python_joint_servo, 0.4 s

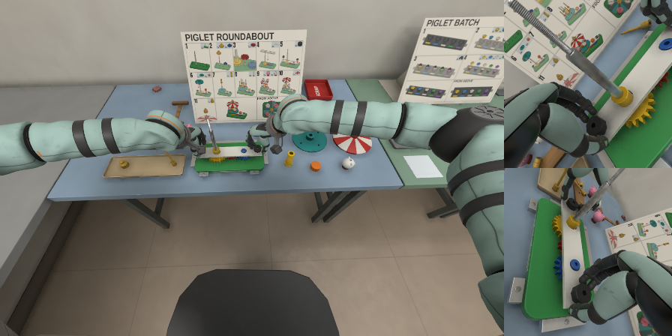R joints 87 44 -82 93 85 -49 33, 548 -10 56, 0 -2 -100, 58 82 -2, 29, tips 12 19 105, 21 60 105, 5 60 105. L joints 77 65 -77 114 64 -73 96, 539 181 57, -1 0 -100, -100 9 1, 30, tips 13 -18 104, 21 -60 105, 4 -60 105. Torso joints 192. Base. Head 1 46. Camera 170 2 517, 54 1 -84, 2 -100 0
right.servo_j([1.521, 0.762, -1.434, 1.629, 1.476, -0.856, 0.580])
right.gripper.move(0.029)
right.move_thumb(0.012, 0.019, 0.105)
right.move_index(0.021, 0.060, 0.105)
right.move_middle(0.005, 0.060, 0.105)
left.servo_j([1.341, 1.136, -1.346, 1.992, 1.122, -1.279, 1.669])
left.gripper.move(0.030)
left.move_thumb(0.013, -0.018, 0.104)
left.move_index(0.021, -0.060, 0.105)
left.move_middle(0.004, -0.060, 0.105)
torso.move(0.192)
base.move(0.000, 0.000, 0.000)
head.move(0.017, 0.803)

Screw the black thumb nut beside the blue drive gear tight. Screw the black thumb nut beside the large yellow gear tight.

right.servo_j([1.443, 0.659, -1.256, 1.324, 2.164, -1.115, -0.508])
right.gripper.move(0.030)
right.move_index(0.020, 0.061, 0.105)
left.servo_j([1.429, 0.955, -1.394, 1.926, 1.389, -1.896, 2.528])
left.gripper.move(0.031)
left.move_thumb(0.013, -0.017, 0.104)
left.move_index(0.020, -0.061, 0.105)
left.move_middle(0.005, -0.061, 0.105)
